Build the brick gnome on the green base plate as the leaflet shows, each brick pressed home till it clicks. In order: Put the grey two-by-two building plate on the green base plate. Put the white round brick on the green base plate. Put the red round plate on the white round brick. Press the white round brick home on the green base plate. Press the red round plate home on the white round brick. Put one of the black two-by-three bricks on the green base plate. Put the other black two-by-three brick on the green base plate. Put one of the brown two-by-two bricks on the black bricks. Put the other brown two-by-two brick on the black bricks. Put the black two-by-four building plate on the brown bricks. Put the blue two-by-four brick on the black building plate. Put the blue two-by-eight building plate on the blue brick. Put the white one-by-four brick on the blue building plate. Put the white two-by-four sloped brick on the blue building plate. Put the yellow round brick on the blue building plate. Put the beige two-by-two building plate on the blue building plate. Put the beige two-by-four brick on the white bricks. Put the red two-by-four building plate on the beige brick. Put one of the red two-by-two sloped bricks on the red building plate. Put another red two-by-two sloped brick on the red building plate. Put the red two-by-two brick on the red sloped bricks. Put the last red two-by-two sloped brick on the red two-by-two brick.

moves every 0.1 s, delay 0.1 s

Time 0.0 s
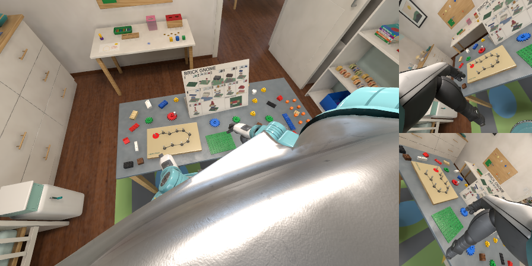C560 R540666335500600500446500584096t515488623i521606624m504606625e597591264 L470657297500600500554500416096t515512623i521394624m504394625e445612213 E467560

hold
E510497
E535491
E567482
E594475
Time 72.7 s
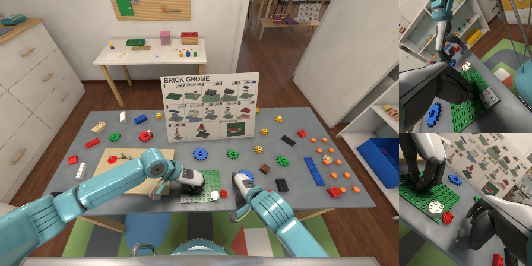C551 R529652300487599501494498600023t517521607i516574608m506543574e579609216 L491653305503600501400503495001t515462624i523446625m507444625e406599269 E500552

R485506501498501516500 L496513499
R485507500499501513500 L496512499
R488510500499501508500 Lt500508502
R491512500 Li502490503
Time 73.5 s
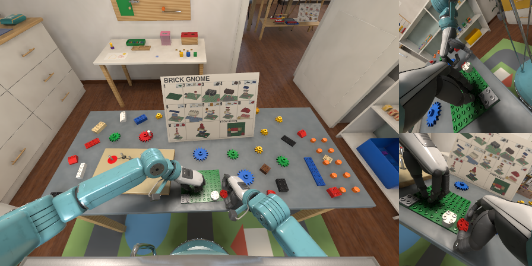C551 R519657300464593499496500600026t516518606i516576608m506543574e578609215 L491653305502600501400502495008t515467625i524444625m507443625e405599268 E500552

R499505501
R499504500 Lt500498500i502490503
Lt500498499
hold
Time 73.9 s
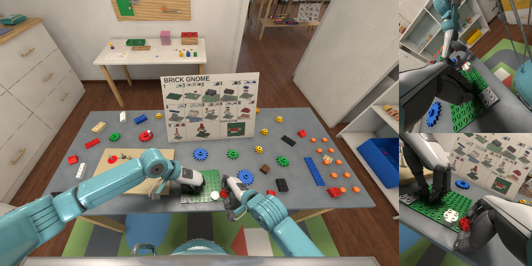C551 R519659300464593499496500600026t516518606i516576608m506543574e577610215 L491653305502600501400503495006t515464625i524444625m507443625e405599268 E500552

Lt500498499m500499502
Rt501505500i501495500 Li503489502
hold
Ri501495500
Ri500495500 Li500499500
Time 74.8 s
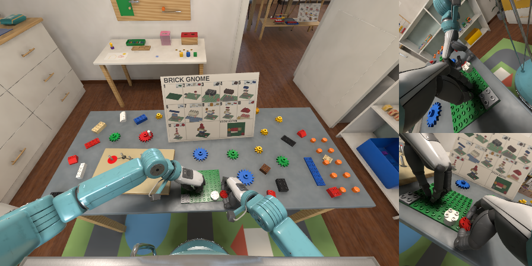C551 R519659300464593499496500600017t517523607i517567608m506543574e577610215 L491653305502600501400502495006t515462624i525439627m506444625e405599268 E500552

Rt500504498i501496497m501500497 Li499504499
Rt500505498
Rt500505499i501494498m500500497
Rm500500497
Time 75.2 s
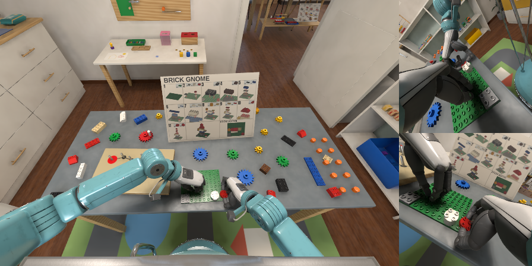C551 R519659300464593499496500600016t517525606i517567607m507543571e577610215 L491653305502600501400502495004t515462624i524443626m506444625e406599269 E500552

Rm500500497
Rm500500497 Lt499501501
hold
R500500501m500500497
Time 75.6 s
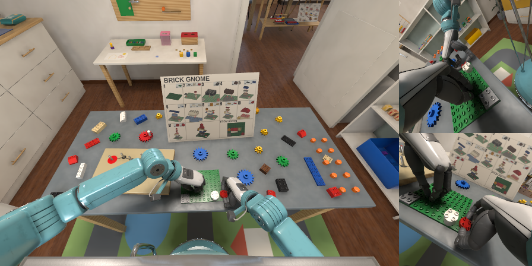C551 R519659300464593499496500600015t517525607i517567608m506543567e577610215 L491653305502600501400502495003t515462624i524443626m506444625e406599269 E500552

R501498502 Lt499502500
R502496502500499501500
R502494501t500505498m500501498
R502493501500500500500
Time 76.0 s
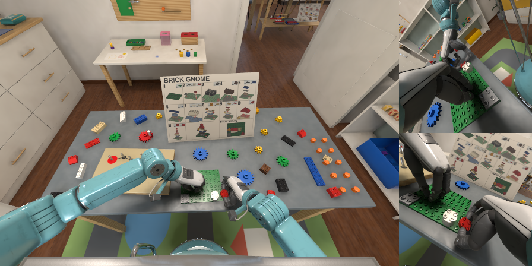C551 R519658300463593498495500600015t517525607i517567608m506543565e578609215 L491653305502600501400502495004t515462624i524443626m506444625e406599268 E500552

R501493501
R500494501
hold
Lm500497502
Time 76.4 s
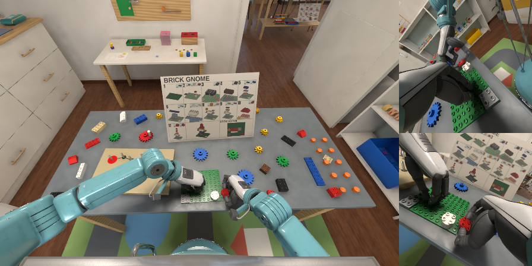C551 R520655300463593499496500600016t517525607i517567608m506544563e578609215 L491653305502600501400502495004t515463624i524443626m506444625e406599269 E500552

hold
hold
hold
Lt499502501
R500501502 Lm500497502
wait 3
R505499501500500495500 Lt500503501
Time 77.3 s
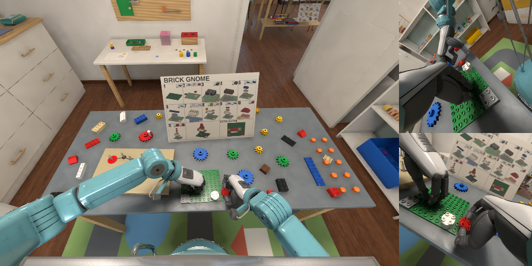C551 R520655301463593499496500600016t517525607i517567608m506544563e578609216 L491653305502600501400502495003t515462624i524443626m506443625e406599269 E500552

R510499501500500489500 Li500501499
R512501501501500484500
R512504502501500481500 Lt500504500
R511507501501500481500
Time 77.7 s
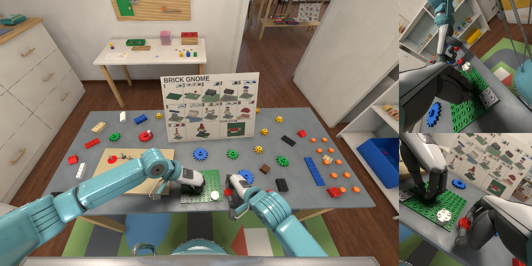C551 R524655301476597499496500600016t517525607i517567608m506544563e577610216 L491653305502600501400502495003t515462624i524444625m506443625e406599269 E500552

R510509501501500483500
R507510501500500489500 Lt500503501m501497502
R504511501
R501509501500500499500
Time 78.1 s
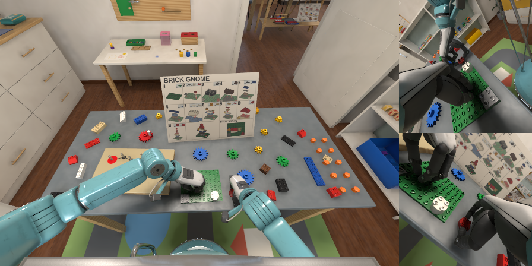C551 R529658301499600500496500600016t517525607i517567608m506544563e573611217 L491654305502600501400502495004t515463624i524444625m506444625e406599269 E500552

L496512499i499501500
R500503500
hold
Li500501500
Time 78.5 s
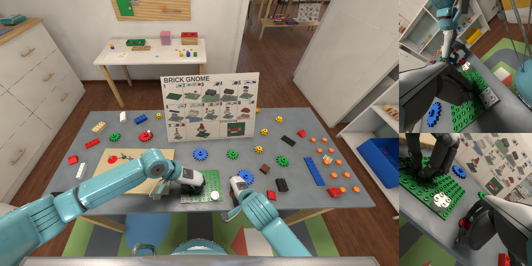C551 R529660301500600500496500600016t517525606i517567608m506544563e572611217 L491654305502600501400502495004t515463624i524443625m507444625e406599269 E500552

Lt499503502
R500500501
hold
R500501501 Li500502500m500497502
Lt499505501
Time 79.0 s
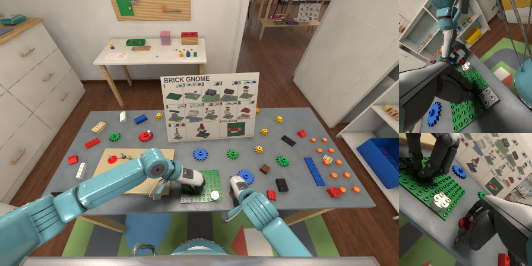C551 R529660301500600500496500600016t517525607i517567608m506544563e572611217 L491653305502600501400502495003t515462625i524443626m507443625e406599269 E500552

R500500501
hold
L496513499t499505501m500497502
R500501501
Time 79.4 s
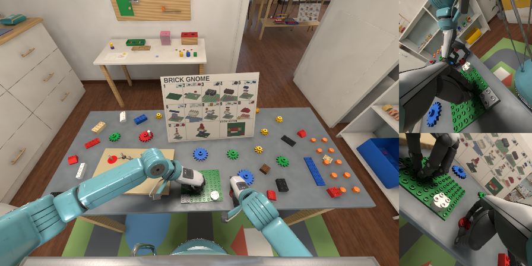C551 R529660301500600500496500600016t517525607i517567608m506544563e572611217 L491653305502600501400502495003t515462625i524444626m506444625e406599269 E500552

Ri501494498m500501499 Li500501499
Rt500502499i500497499 Lt499505501
R500503500t500499500i500500501m500499500
Ri500501500m500499501
Rt500498500i500502499 Lt499505501
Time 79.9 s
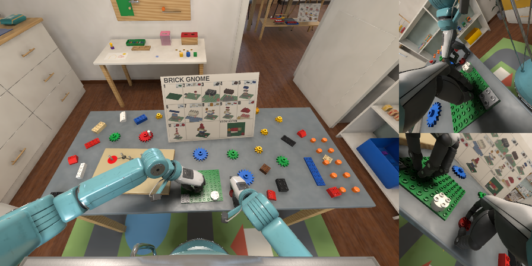C551 R529660301500600500496500600016t517525607i517568609m506544563e572611217 L491653305502600501400502495003t515462624i524444625m506444625e406599269 E500552

Rt500497500i500502499
R500500501t500496501i500503500
R500494501t499495500i499506500m500499504 Lt499505501m500496502
R500486501t499497500i499505500m500500506 Li499501499
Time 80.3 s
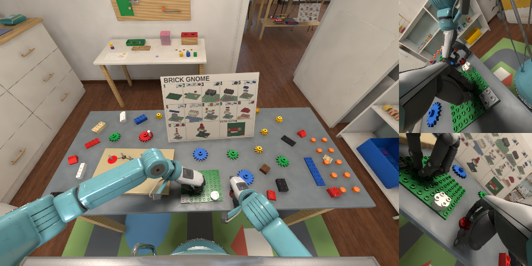C551 R529660301500600500496500600021t517521607i517571608m506544564e572611216 L491653305502600501400502495004t515463624i524444625m506444625e406599269 E500552

R498478501m500500506
R496472500m500500506
R492469499m500500505 Li500501500
R488468498
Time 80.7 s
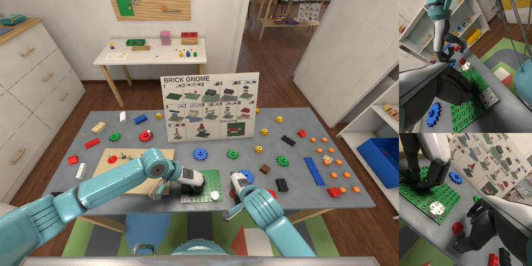C551 R528650301500600500496500600025t516519607i516575608m506543572e572611217 L491653305502600501400502495004t515463624i523444625m506444625e406599269 E500552

R487471497
R487475497e492503511
R491483499e498502512 Li500501500
R496492501
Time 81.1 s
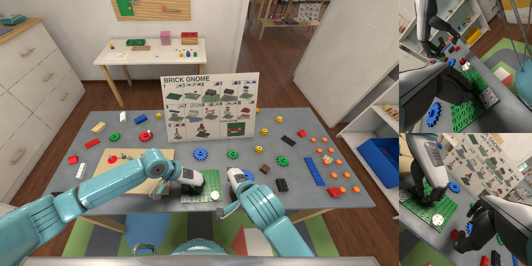C551 R523638299500600501496499600026t516519607i516575608m506544574e568613220 L491654305502600501400502495004t515463624i524444625m506444625e406599269 E500552

Lt499505502m501496503
hold
R500501501
Rt501500501i500501502m500500501
Rt502495509i500508511m499501514 Lt499506501
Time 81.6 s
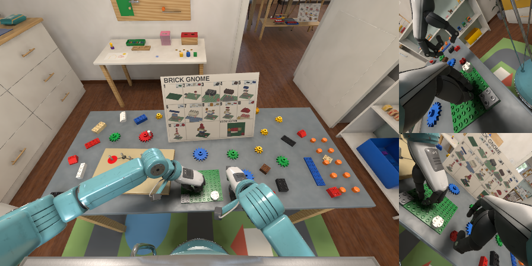C551 R522637299500600500496500600026t516519607i516575608m506544574e567613221 L491653305502600501400502495003t515462625i524444625m507444625e406599269 E500552

Rt502485516i501520517m498514535
Rt500475514i505525512m499544546 Lm500495502
Rt499477507i507519504m501553534
Rt500485501i506509500m502546514
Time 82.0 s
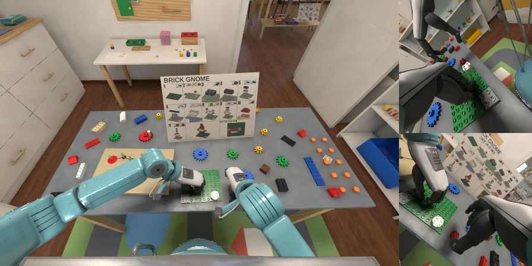C551 R522637299500600500496500600071t518499624i519600625m504570619e568613221 L491653305502600501400502495003t515463624i524444625m506444625e406599269 E500552

Rt498494500i503503500m501524502
Rt498497499m500511500
Ri501500500m500504500
Rt499504501i501498501m500498500
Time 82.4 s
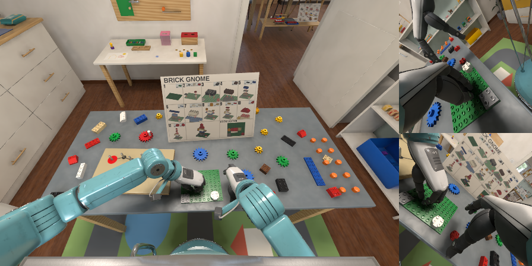C551 R522637299500600500496500600096t516488623i523606624m506605626e568613221 L491654305502600501400502495004t515462624i524444625m506444625e406599269 E500552

Rt500510502i500493501m500491500
Rt500515502i500488501m500489500 Lt499506502
Ri500488500m500489500
Rt500507500i500490500m500489500 Lt499507502
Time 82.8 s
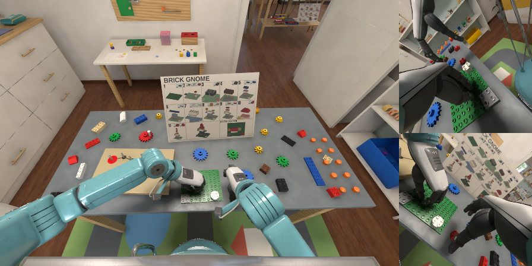C551 R523637299500600500496500600081t515499625i524595626m506596626e568613221 L491653305502600501400502495003t515462624i524444625m506444625e406599269 E500552

Ri500490500m500488500
Rt499501498i500489500m500488500
Rt500507499i500490500m500488500
Rt500510500i500495500m500495500 Li499501500
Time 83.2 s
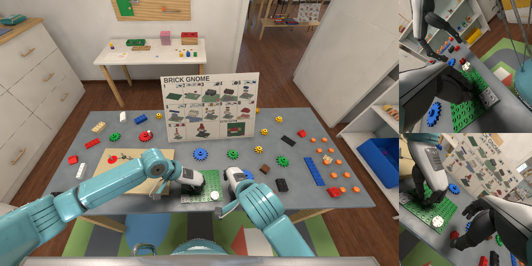C551 R522637299500600500496500600061t515505625i524581626m506581626e568613221 L491653305502600501400502495003t515462624i524443625m506443625e406599269 E500552

Rt500510500i500495500m500495500 Lm501496502
Rt500501500i500498500m500498500
Rt500510499i500492499m500492498 Lt499508501
Rt500503500i500498500m501499500
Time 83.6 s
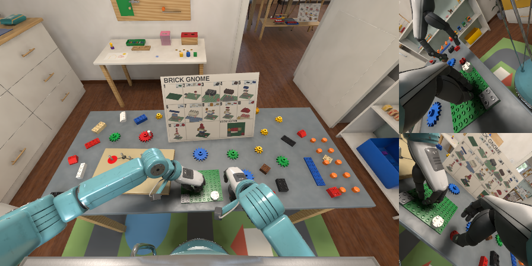C551 R522637299500600500496500600047t515514625i524576626m506575626e568613221 L491653305502600501400502495004t515462624i523443626m507443625e406599269 E500552

Rt500504500 Li500502499
R499501501i500502500
R494502500m500501500
R488504500e498501506 Lm500495503
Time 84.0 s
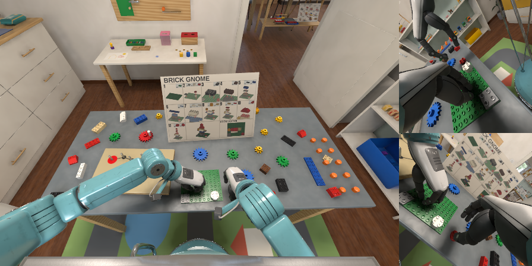C551 R522637299500600500496500600040t515519625i524574626m507574626e567613221 L491654305502600501400502495004t515463624i523443626m507444625e406599269 E500552

R485506500e501501511
R486507500e500501509
R485506499e499502509 Lt499507502
R485506499e500501511
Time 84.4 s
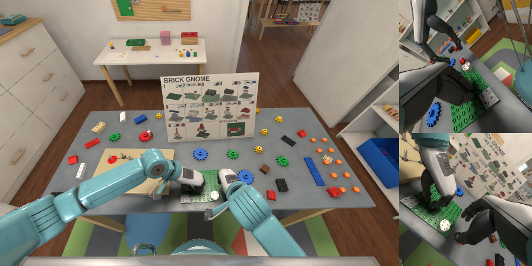C551 R516640299500600500496500600041t515519625i524574625m507574625e567613224 L491654305502600501400502495004t515463624i523444625m506444625e406599269 E500552

R487509500e499501508 Li501502499
R489511500 Lt499506502
R492513500
R496515500
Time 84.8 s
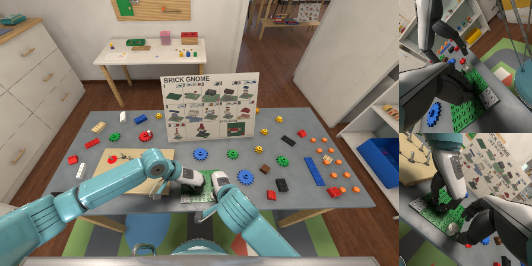C551 R511643298500600500496500600041t515519625i524574625m507574625e566614227 L491653305502600501400502495004t515463624i525444625m506444625e406599269 E500552

R499517500 Li499502500m500495503
R500517501
R501516501
R501514500 Li499501500
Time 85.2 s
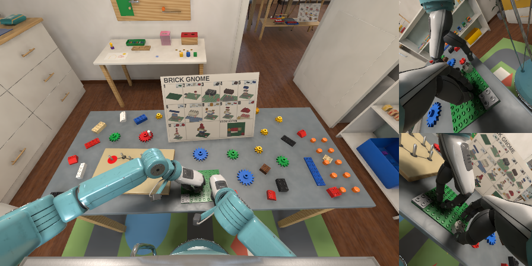C551 R510650298500600500496500600041t515519625i524574625m507574625e566614226 L491653305502600501400502495003t515463624i524444625m506444625e406599269 E500552

R500509500
Lm501494503
hold
Rt500503500i500498500m500497500
Rt500508500i500492500m500492500
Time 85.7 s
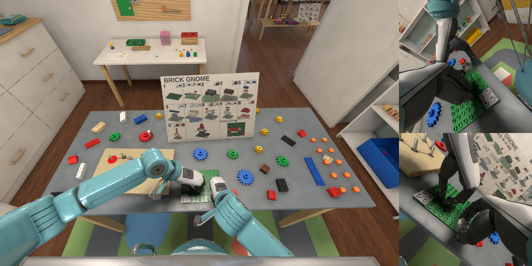C551 R510653298500600500496500600041t515519625i524574625m507574625e567614225 L491653305502600501400502495004t515463624i524444626m506444625e406599269 E500552

Rt500512500i500488500m500488500
Rt500512500i500488500m500488500
Rt500504499i500499499m500498499
Rt501517494i498494497m499494496
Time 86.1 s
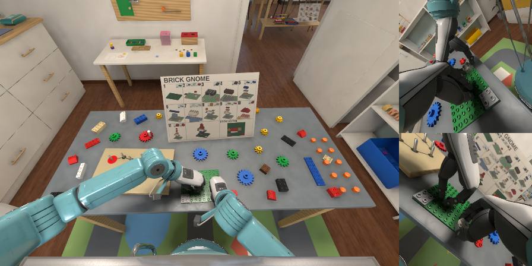C551 R510653298500600500496500600026t515525625i524566626m507566627e566614225 L491653305502600501400502495004t515463624i524444626m506444625e406599269 E500552

Rt503529489i498488495m499488493 Li500501499
Rt503532487i498485495m499485493
R500500502t503532487i498483495m499483493 Lt499506502
hold
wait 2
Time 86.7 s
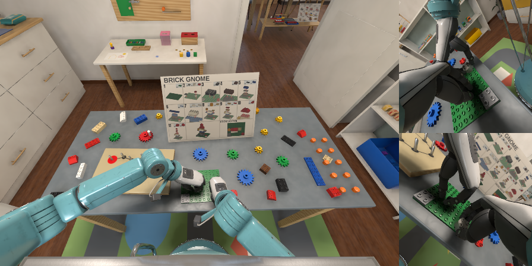C551 R510653298500600500496500600023t515528624i524566625m505566625e567614225 L491653305502600501400502495003t515462625i524444625m506443625e406599269 E500552

R500499501501500500500
R500498501502500500500 Li500499500
R500497501503500500500 Lt499507501
R500497501503500500500
R500496501503500500500
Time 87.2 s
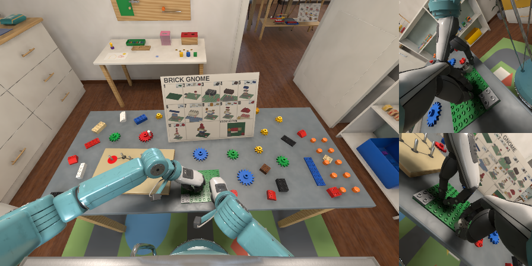C551 R510653298500600502496498600023t515528624i525566625m505566625e567613224 L491653305502600501400502495003t515462625i524444625m507443625e406599269 E500552

R500495501503500500500 L496512499
R500495500503500501500 Li500500501
R500495500
R500499500501500500500
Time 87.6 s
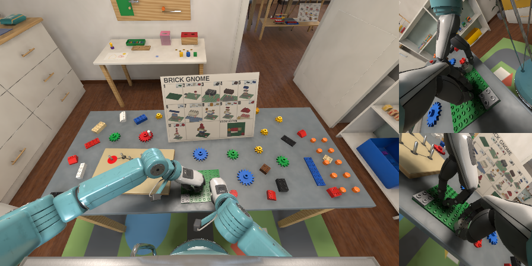C551 R510651298499600507496493600023t515528624i525566625m505566625e568613223 L491653305502600501400502495003t515462624i524444625m507444625e406599269 E500552

hold
hold
Li500498501
hold
hold
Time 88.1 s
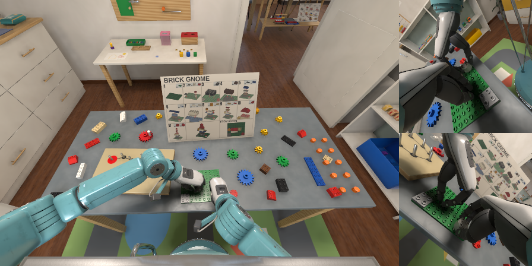C551 R510651298499600508496492600023t515528624i525566625m505566625e568613222 L491653305502600501400502495004t515463624i523445625m506444625e406599269 E500552

R502498502497500499500t502528489i497485495m500486494
R504496503494500499500t502525491i497486496m501488495 Li501497500
R506496503494500500500t502523492i497488496
R508498501495499500500t502522493m500489496
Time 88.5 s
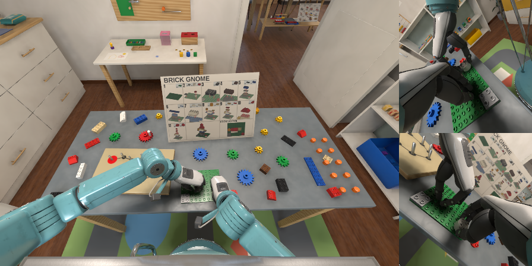C551 R512650298500600503496497600024t515527624i524566625m506566625e567613224 L491653305502600501400502495004t515463624i524444625m507444625e406599269 E500552

R508500501t502521493i498489496m500490496
R506501502t501520494i499489497 Lt500505501i500501500
Ri499490497
Rt501519494m499491496
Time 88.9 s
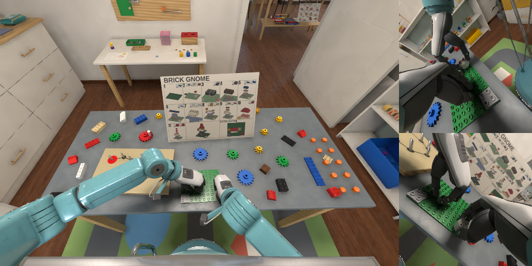C551 R514650298500600500495500600024t515527624i524566625m507566625e569613225 L491653305502600501400502495005t515463624i524443626m507443625e406599269 E500552

Rm499491497
Lt500504501
R500501501500501500500t502518495
R500503500500502500500 Lm500495503
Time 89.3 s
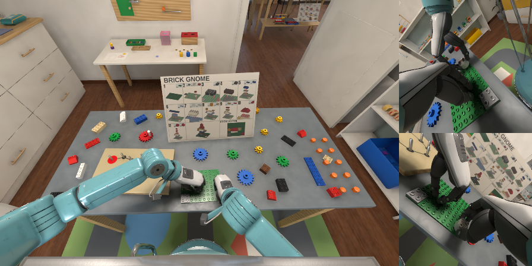C551 R514650298500600500495500600024t515527624i524566625m506566625e569613225 L491653305502600501400502495005t515463624i524443625m507443625e406599269 E500552

R499506500500503500500
R499506500 Lt500503501
R500505500
R500504501
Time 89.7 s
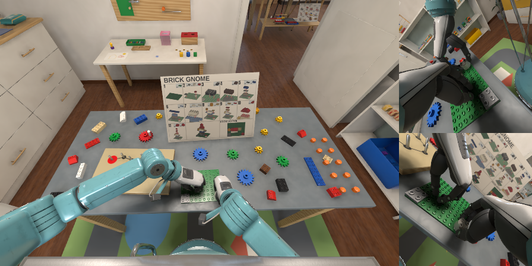C551 R514651298500600500498500600024t515527624i524566625m506566625e568613224 L491653305502600501400502495005t515463624i524443625m506443625e406599269 E500552

R500504501
R500503501e503500504 L496512499
R501503502e503500504 Lt500502501
hold
